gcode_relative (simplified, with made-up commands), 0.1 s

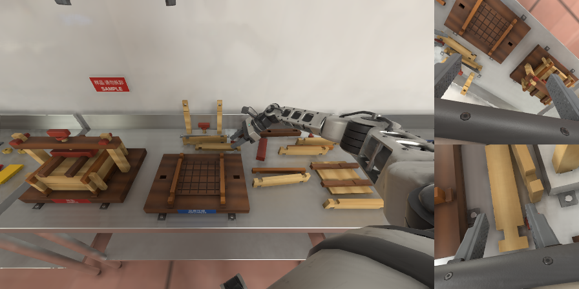R 552 -322 41, 31 63 -71, 90 -44 0, 48. L 402 -38 504, 0 0 -100, 0 100 0, 110. Base. Head -25 42. Camera 116 -35 488, 67 -32 -67, -42 -91 0

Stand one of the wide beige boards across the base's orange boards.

T1 G91 G1 X2.1 Y4.4 Z-4.8
